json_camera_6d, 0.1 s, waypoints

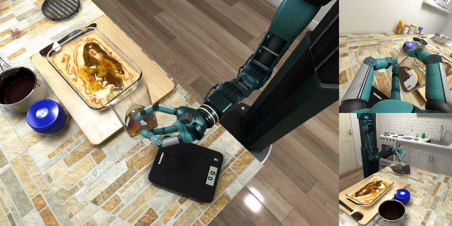R -65 49 576, -97 18 14, -4 -75 66, 28, tips 0 -4 146, 34 19 153, -20 12 154. Camera 751, -1 -41 -91
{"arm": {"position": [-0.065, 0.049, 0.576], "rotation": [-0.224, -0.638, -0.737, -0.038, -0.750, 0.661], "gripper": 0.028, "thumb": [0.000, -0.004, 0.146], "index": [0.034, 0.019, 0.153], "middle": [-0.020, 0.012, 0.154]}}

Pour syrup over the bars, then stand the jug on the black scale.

{"arm": {"position": [-0.019, 0.111, 0.583], "rotation": [-0.147, -0.504, -0.851, -0.020, -0.859, 0.512], "gripper": 0.013, "thumb": [0.000, 0.013, 0.134], "index": [0.026, 0.015, 0.151], "middle": [-0.006, 0.003, 0.147]}}
